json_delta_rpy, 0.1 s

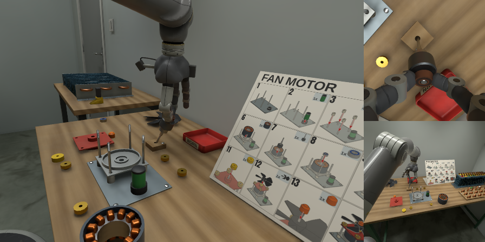R 621 -394 920, 10 11 -99, 81 56 14, 19, tips 0 -23 175, 30 95 176, 0 19 177, -30 95 176. Camera 223 -852 1111, 66 67 -33, 73 -68 5

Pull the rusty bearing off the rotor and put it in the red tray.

{"arm": {"position": {"x": 0.6, "y": -0.4, "z": -0.1}, "rotation": {"roll": -1.5, "pitch": 2.0, "yaw": 1.1}, "grip": 0.03}}
